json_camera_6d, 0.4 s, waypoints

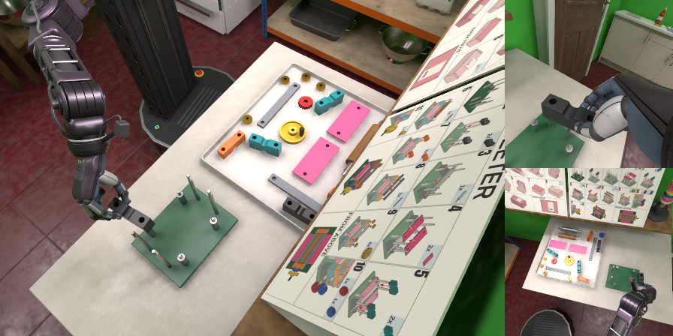R -249 74 654, 41 60 68, -49 78 -39, 17, tips 13 23 104, 19 52 106, 5 52 105, -9 36 47, -18 35 42. Base. Camera 802, -4 -48 -88
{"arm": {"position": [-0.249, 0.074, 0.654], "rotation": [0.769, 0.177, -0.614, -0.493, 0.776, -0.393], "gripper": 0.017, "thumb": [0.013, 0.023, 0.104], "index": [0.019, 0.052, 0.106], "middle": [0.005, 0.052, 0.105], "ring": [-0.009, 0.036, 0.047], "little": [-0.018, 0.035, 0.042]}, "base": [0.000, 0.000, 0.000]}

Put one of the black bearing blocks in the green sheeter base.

{"arm": {"position": [-0.247, 0.075, 0.654], "rotation": [0.769, 0.178, -0.614, -0.493, 0.776, -0.393], "gripper": 0.002, "thumb": [0.015, 0.040, 0.099], "index": [0.018, 0.041, 0.102], "middle": [0.004, 0.044, 0.102], "ring": [-0.009, 0.036, 0.047], "little": [-0.018, 0.035, 0.043]}, "base": [0.099, 0.034, -0.113]}
